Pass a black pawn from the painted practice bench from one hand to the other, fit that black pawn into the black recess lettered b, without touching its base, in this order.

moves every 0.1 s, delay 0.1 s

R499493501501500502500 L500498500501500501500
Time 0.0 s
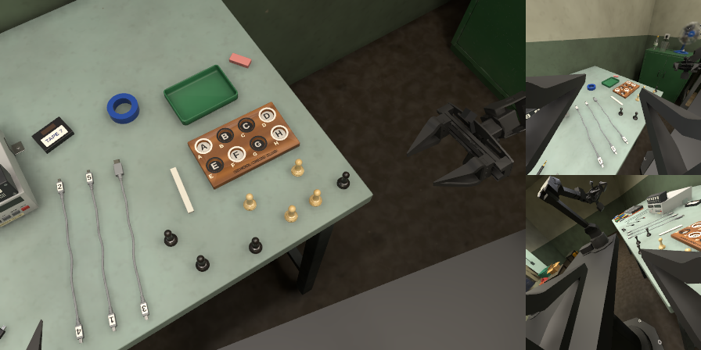C564 R565690342412509453456526586066 L431653279531507595593516468066

R499490501505500504500 L502500503502503502500
R498486503511500507497 L504503508504508504496
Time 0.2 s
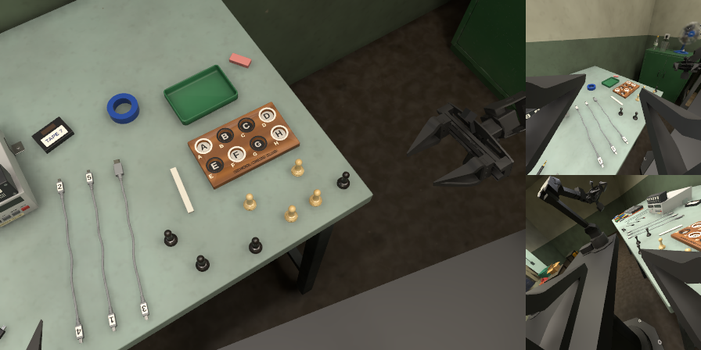C564 R565690342412509453456525586066 L431653279531507595593517468066

R497484504520499511500 L510508517506516509500
R496482505529499515500 L515512526508524514497
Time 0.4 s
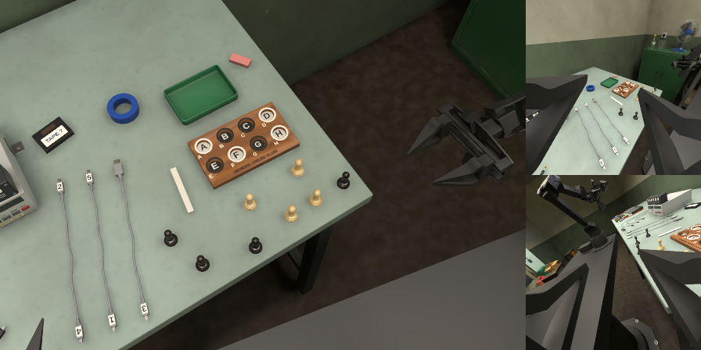C564 R565690343412510453455518587063 L432654281537506593590521463062

R495481505535499518500 L521516532510530518500
R494481506539498519495 L525519536511534521500
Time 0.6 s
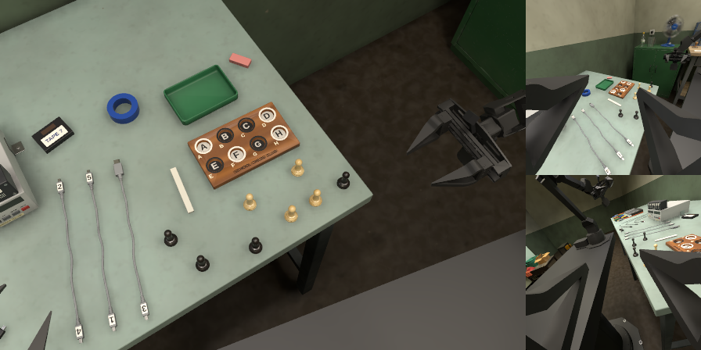C564 R565690343412511454454500589063 L435657285550506587582531451059

R493482506541498519500 L526519537514535523500
R493484506542497519500 L526519539516534525495
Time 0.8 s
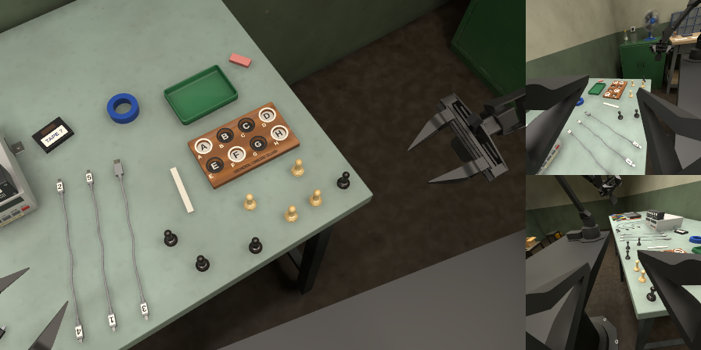C564 R564690344412513455453478586058 L439660291564507576567544440059

R493486506543497519500 L526519539519533525500
R493489506542496518496 L526519540521532525497
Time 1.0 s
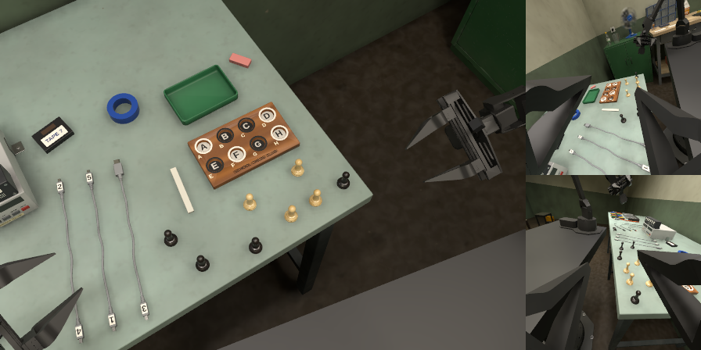C564 R563691345411516457454456577058 L443663296576510565548558435054

R493493507542495516500 L526519540524530525500
R492498507541495515497 L527519540526529525497
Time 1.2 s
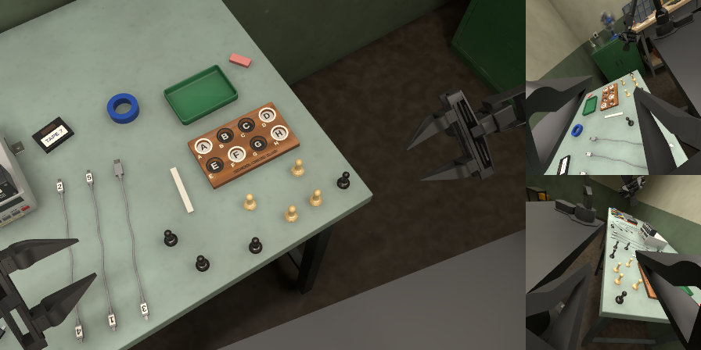C564 R562692346411519458457433560051 L448667304585514550524575438048

R492501508541494514500 L527519539528527524500
R492502508541494514500 L526519539530526523497
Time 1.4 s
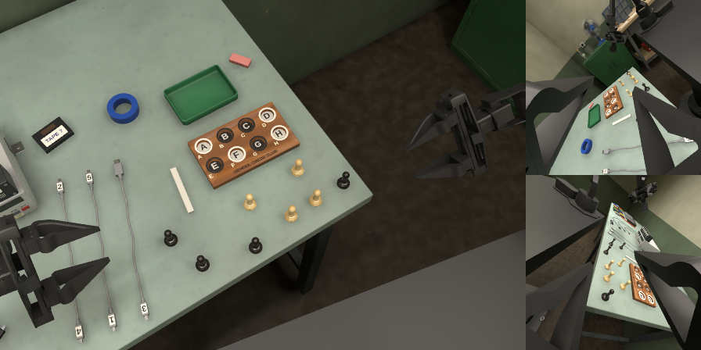C564 R562692347411522460461418542051 L452670309590519540505585448045

R492503508540493513500 L525519540532525522500
R492504508540493513495 L525519540533525521497
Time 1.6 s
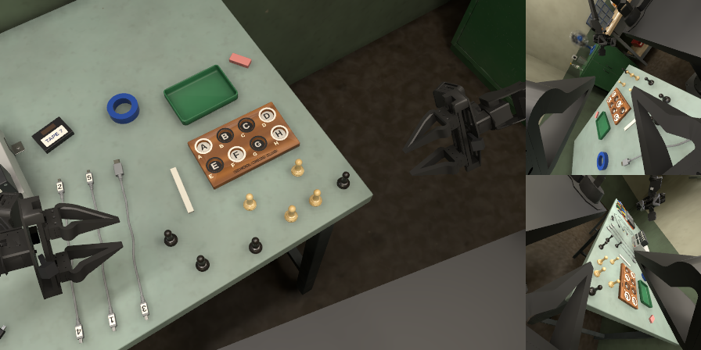C564 R561693348411524461464411527051 L455673314592522533493591460045

R491505508540492513500 L524518540534524520500
R491505508541491513500 L523518539535524519500
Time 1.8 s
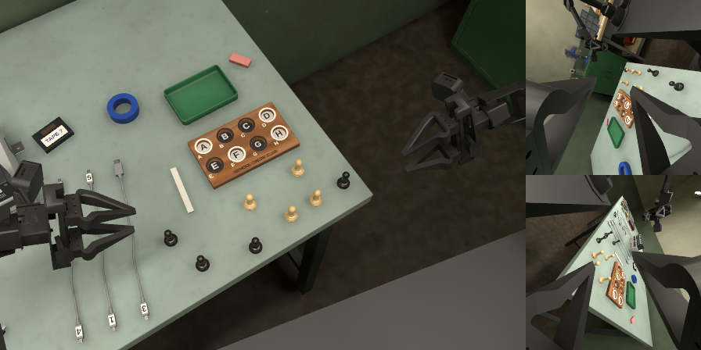C564 R560695349411526463470405505046 L459676319593527525478595479042

R491506508541491512500 L522518539536523518500
R491506508541490511496 L522518539536523517495
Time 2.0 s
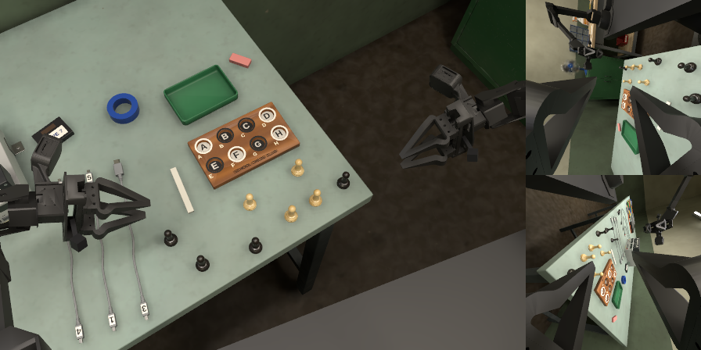C564 R559696350411529464476404482046 L462679325593532519468595500042

R491506507541490511500 L523517539537523516500
R491506507540489510497 L524516540537523515497
